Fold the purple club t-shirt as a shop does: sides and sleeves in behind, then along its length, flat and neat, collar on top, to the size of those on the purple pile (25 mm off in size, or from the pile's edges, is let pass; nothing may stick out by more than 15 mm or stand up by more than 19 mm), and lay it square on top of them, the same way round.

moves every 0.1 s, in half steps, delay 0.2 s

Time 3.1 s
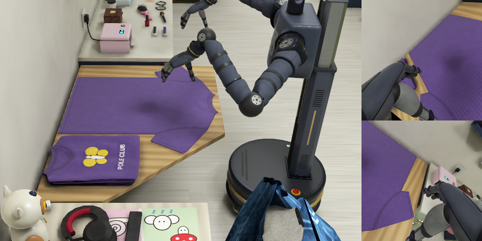C535 R522716759500600500401500510096t515488623i521606624m504606625r487607622l472604602e572689830 L503727650500600500599500490096t515512623i521394624m504394625r487393622l472396602e570723597

hold
L497500488500498500500
L492500473499494503500
L489500457499490503500
L486498447500486504500
L483498440500484504500
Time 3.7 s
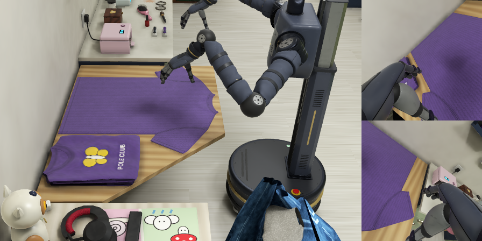C535 R522716759500600500401500510096t515488623i521606624m504606625r487607622l472604602e572689830 L501727645499600500600501494096t515512623i521394624m504394625r487393622l472396602e573723595

L479500432498484505500
L477500427498482505500
L477500422498480505500
L477498418498480505500
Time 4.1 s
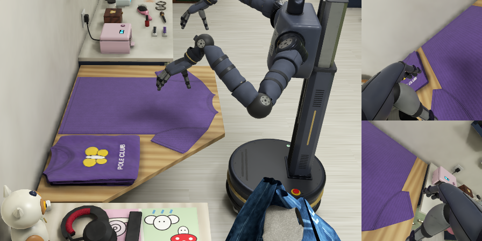C535 R522716759500600500401500510096t515488623i521606624m504606625r487607622l472604602e572689830 L497727630496600499600505506096t515512623i521394624m504394625r487393622l472396602e578721591

L477498418498480505500
L476498416499478507500
L474498415499478507500
L475500417498480505500
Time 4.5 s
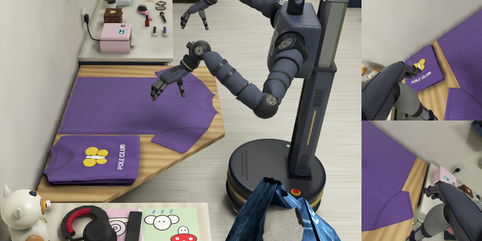C535 R522716759500600500401500510096t515488623i521606624m504606625r487607622l472604602e572689830 L491726612492600497597509522096t515512623i521394624m504394625r487393622l472396602e582719588

L475500419498480505500
L477500422496480506500
L480498428496482506500
L480498434498484505500
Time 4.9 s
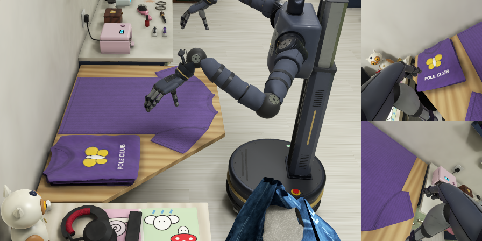C535 R522716759500600500401500510096t515488623i521606624m504606625r487607622l472604602e572689830 L485726594489599494592513536096t515512623i521394624m504394625r487393622l472396602e583718588

L481498440498484505500
L484500448500486504500
L487500453500488504500
L492500468499492503500
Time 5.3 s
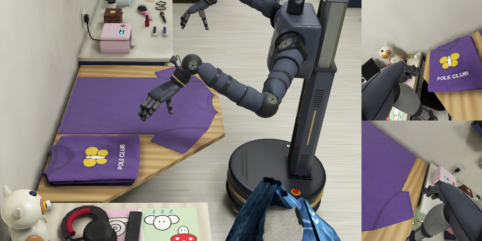C535 R522716759500600500401500510096t515488623i521606624m504606625r487607622l472604602e572689830 L481726581486599493587516547096t515512623i521394624m504394625r487393622l472396602e581718588

L497500488
L499500498498500501500
hold
hold
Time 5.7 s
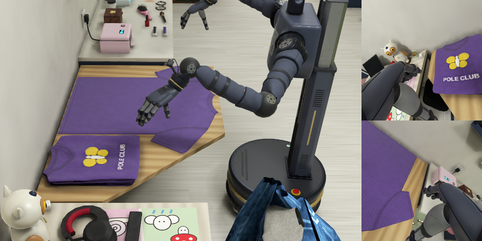C535 R522716759500600500401500510096t515488623i521606624m504606625r487607622l472604602e572689830 L480726577485599492585517549096t515512623i521394624m504394625r487393622l472396602e580718589

L508504503500504500500
L518508505500510500500
L529512506500514500500
L535516508500518500500e555476472
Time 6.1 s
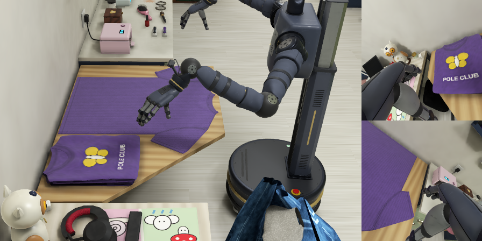C535 R522716759500600500401500510096t515488623i521606624m504606625r487607622l472604602e572689830 L482727577485598492587517546096t515512623i521394624m504394625r487393622l472396602e583718587

L537518509500520500500
L540520510502522499500
L545522512502524499500
L548522513499528498500
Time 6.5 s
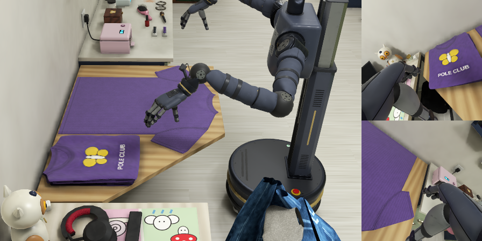C535 R522716759500600500401500510096t515488623i521606624m504606625r487607622l472604602e572689830 L490731579484598494593517533096t515512623i521394624m504394625r487393622l472396602e597711581

L550522517499530498500
L552524518502528499500
L555526514502528499500
L558528511502530499500
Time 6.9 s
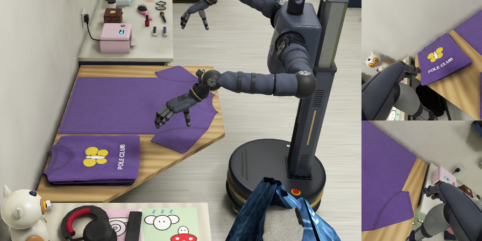C535 R522716759500600500401500510096t515488623i521606624m504606625r487607622l472604602e572689830 L500736583484599496598516513096t515512623i521394624m504394625r487393622l472396602e611685580

L560530510502532499500
L560530514502532499500
L559530517502534499500
L559530517499534498500
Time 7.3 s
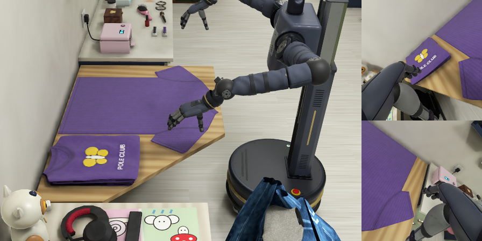C535 R522716759500600500401500510096t515488623i521606624m504606625r487607622l472604602e572689830 L513743585484599501598516490096t515512623i521394624m504394625r487393622l472396602e621679581

L560530514499534498500
L558530515501532497500
L556528516501532497500
L555528514499532498500
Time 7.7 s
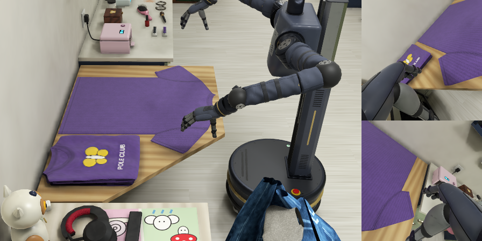C535 R522716759500600500401500510096t515488623i521606624m504606625r487607622l472604602e572689830 L526749589485599505593516466096t515512623i521394624m504394625r487393622l472396602e630683581

L553526515500530500500
L551526514500528500500
L548524513499526498500
L545524512501526497500
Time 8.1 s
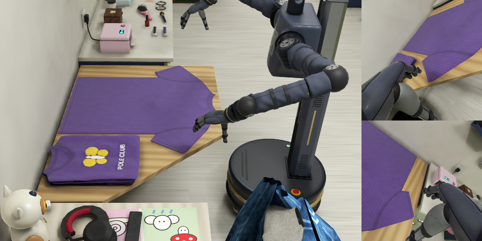C535 R522716759500600500401500510096t515488623i521606624m504606625r487607622l472604602e572689830 L538755592486599507583516446096t515512623i521394624m504394625r487393622l472396602e637686581

L540522510501524497500
L536518507499520498500
L533516509499518498500
L528514509500516500500
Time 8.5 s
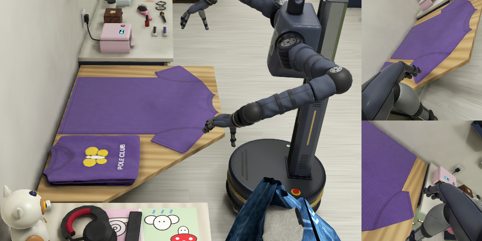C535 R522716759500600500401500510096t515488623i521606624m504606625r487607622l472604602e572689830 L547760594489599509572514432096t515512623i521394624m504394625r487393622l472396602e640688582

L520510506500512500500
hold
hold
L500500500
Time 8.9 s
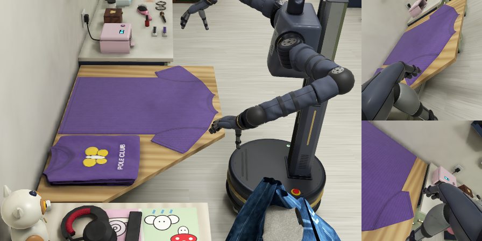C535 R522716759500600500401500510096t515488623i521606624m504606625r487607622l472604602e572689830 L551762596490599510566514426096t515512623i521394624m504394625r487393622l472396602e641689582

B504500495
B513500484
B526499468
R494504505 L491502504 B539498453
B549497442
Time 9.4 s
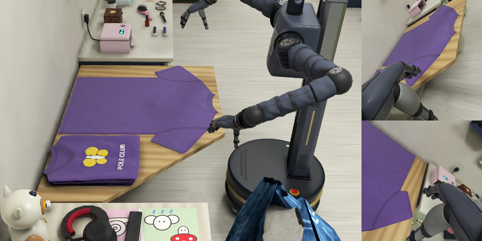C535 R520715762500600500401500513096t515488623i521606624m504606625r487607622l472604602e572689834 L545762599490599511564515425096t515512623i521394624m504394625r487393622l472396602e630689583

B555497435
B557496431
L501498502 B557496431
B554497436
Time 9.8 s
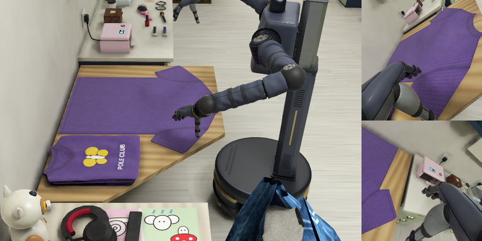C535 R509716788500600500405500531096t515488623i521606624m504606625r487607622l472604602e574689850 L503762623492599512549514414096t515512623i521394624m504394625r487393622l472396602e582689592

B548497445
B538498454
B526499469
L506498495 B513499486
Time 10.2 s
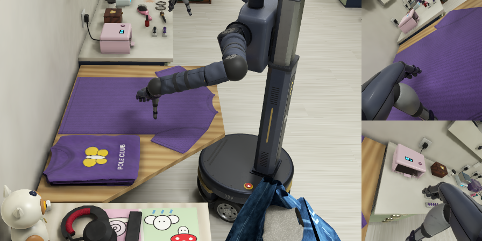C535 R503716816500600500412500548096t515488623i521606624m504606625r487607622l472604602e578690864 L466762655495599513532514406096t515512623i521394624m504394625r487393622l472396602e540689608

R504496494 L507498490 B504500500
B501500511
L501500497 B502500521
B503500531
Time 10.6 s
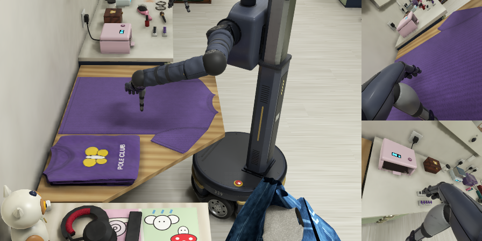C535 R502716821500600500414500551096t515488623i521606624m504606625r487607622l472604602e576690865 L460762661495599513529514405096t515512623i521394624m504394625r487393622l472396602e537688611

R497502499 L498500501 B505500541
B507500549
L501500497 B508500557
B508500565
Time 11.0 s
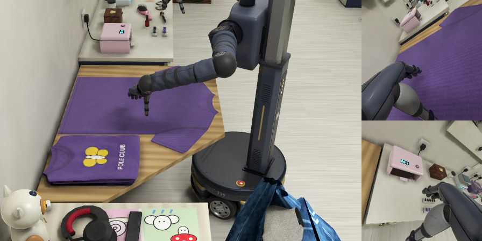C535 R491716812500600500409500542096t515488623i521606624m504606625r487607622l472604602e559689864 L466762649494599513539514409096t515512623i521394624m504394625r487393622l472396602e549689606

L502500499 B509500571
R499498498 B510500575
B510500579
B510501581
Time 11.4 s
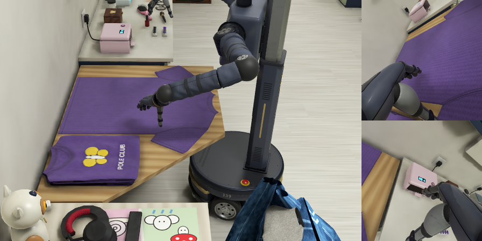C535 R474716793500600500403500523096t515488623i521606624m504606625r487607622l472604602e528689856 L482762627491599511556514418096t515512623i521394624m504394625r487393622l472396602e572689602

L502500499 B511501582
L502500499500498500500 B511501581
B510501579
B510501575
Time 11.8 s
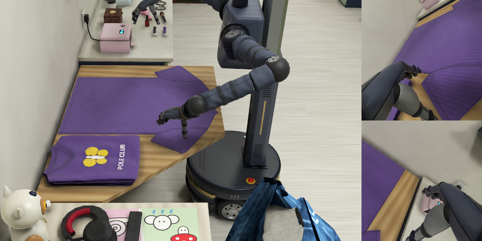C535 R458716764500600500400500499096t515488623i521606624m504606625r487607622l472604602e496689838 L506762606489599509574514434096t515512623i521394624m504394625r487393622l472396602e600688603

B509500570
B508500564
L498498501 B508500558
R501500502 B507500550
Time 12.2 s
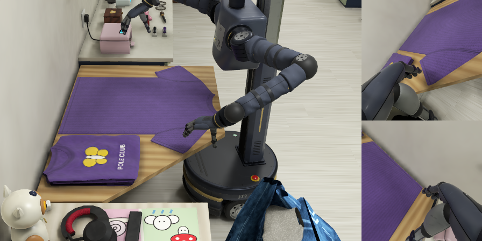C535 R451716736500600500403500478096t515488623i521606624m504606625r487607622l472604602e472689818 L532762591487599506587514453096t515512623i521394624m504394625r487393622l472396602e624688609

L498500501 B505500541
B504500530
L499500503500502500500 B503500520
R499500503 B502500510
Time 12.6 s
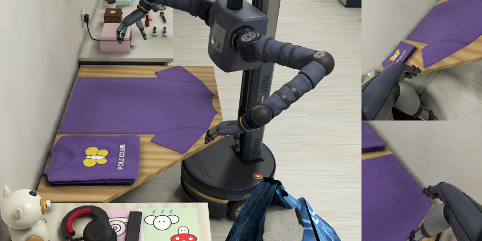C535 R449716717500600500407500464096t515488623i521606624m504606625r487607622l472604602e460689803 L549762586486599505593514465096t515512623i521394624m504394625r487393622l472396602e637688616

R498500505
L498498501
R501500502
hold
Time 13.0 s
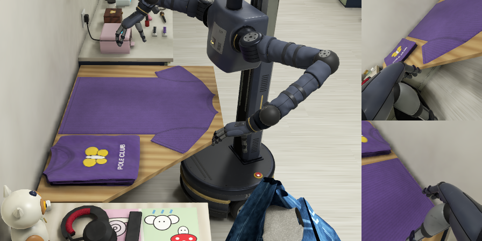C535 R449716714500600500408500461096t515488623i521606624m504606625r487607622l472604602e458690801 L553762585486599504593514467096t515512623i521394624m504394625r487393622l472396602e638689616

hold
R490504507501496502500t500505501i500496501m500495500r500495500l500497502 L485498511500502500500t500495501i500504501m500505500r500505500l500503502
R482506513501492502500t500512501i500488501m500488500r500488500l500491505 L468496521499504498500t500489501i500512501m500512500r500512500l500509505
R475510516501490502500t500512501i500486501m500488500r500488500 L460494528497504499500t500488501i500514501m500512500r500512500
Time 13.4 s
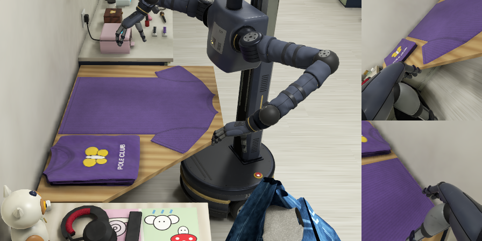C535 R449716714500600500408500461096t515488623i521605624m504606625r487606622l472604602e459690802 L552762585486599504593514467096t515512623i521395624m504394625r487393622l472396602e638689616

R470512516502488504500t500512500i500489500m500488500r500488500l501491504 L459494530497504499500t500487500i500511500m500512500r500512500l501509504
R467514520503486505500t500512500i500489500m500488500r500488500l501490503 L458496533499506498500t500488500i500511500m500512500r500512500l501510503
R467514520501484506500t500512500i500489500m500488500r500488500l500490502 L456494534499506498500t500488500i500511500m500512500r500512500l500510502
R464518521500482504500t500512500i500489500m500488500r500488500l500488501 L455494536500504500500t500487500i500511500m500512500r500512500l500512501
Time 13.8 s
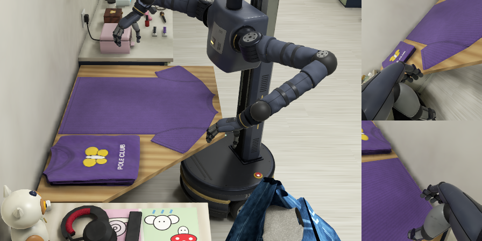C535 R443718718498600501411499454072t515504624i521589626m504591625r488591622l472593608e460693808 L543761591488599503592513464071t515496624i521411626m504409625r488409622l472407608e634688613

R460520523502482504500t500511500i500490500m500489500r500490500l500489500 L452494540498506501500t500489500i500510500m500511500r500511500l500511500
R456522525503480505500t500508499i500496499m500498499r500495500l500494500 L450494543497506499500t500493499i500504499m500502499r500505500l500506500
R456526525502478508500t500499500i500497500m500498500r500497500l500499500 L449494546499506498500t500501500i500503500m500502500r500502500l500501500
R455528527502478508500t500502500i500497500m500498500r500498500l500499500 L448494549499508498500t500498500i500503500m500502500r500501500l500501500
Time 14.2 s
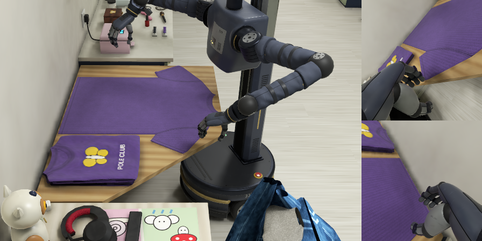C535 R434722722494600502419496442042t515518624i521575626m504576625r488576622l473578609e463697815 L533760599488599503591512459042t515482624i521424626m504424625r488424622l473422609e629689608

R454530528501478506500t501516497i500489498m500493499 L449492550497508499500t501484497i500511498m500507499
R453532526501478506500t500504500i500498500m500499500 L448494553497508499500t500496500i500502500m500501500
R452534525503476507500t500497500i500503500m500500501 L449494557497508499500t500503500i500497500m500500501r500501500
R452538525503474507500m500501501 L450494559497508499500
